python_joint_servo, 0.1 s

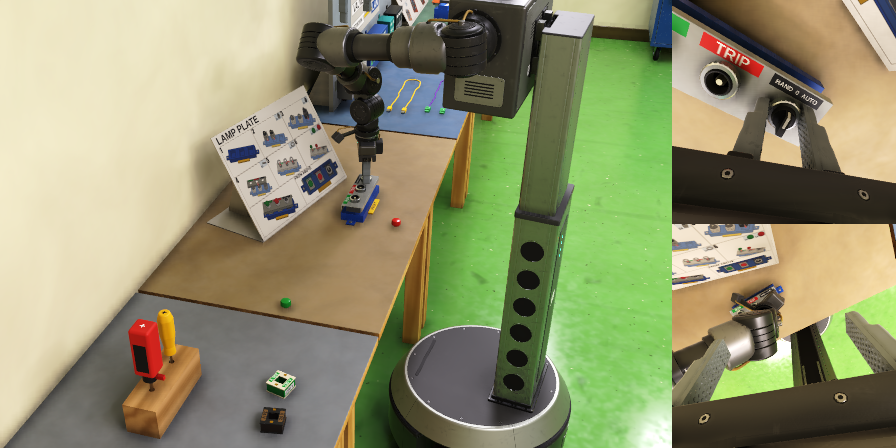R joints 149 1 -132 106 -35 48 -155, 452 -50 502, 0 0 -100, -14 -99 0, 110. L joints 84 -4 -129 101 -53 -13 -142, 381 35 62, 0 1 -100, 42 -91 -1, 29. Torso joints 886. Base. Camera -379 1968 1166, 35 -78 -52, -92 -40 0
right.servo_j([2.609, 0.012, -2.297, 1.846, -0.608, 0.832, -2.705])
right.gripper.move(0.110)
left.servo_j([1.459, -0.075, -2.258, 1.759, -0.924, -0.224, -2.483])
left.gripper.move(0.029)
torso.move(0.886)
base.move(0.000, 0.000, 0.000)

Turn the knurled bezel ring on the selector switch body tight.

left.servo_j([1.459, -0.070, -2.259, 1.764, -0.917, -0.232, -2.494])
left.gripper.move(0.040)
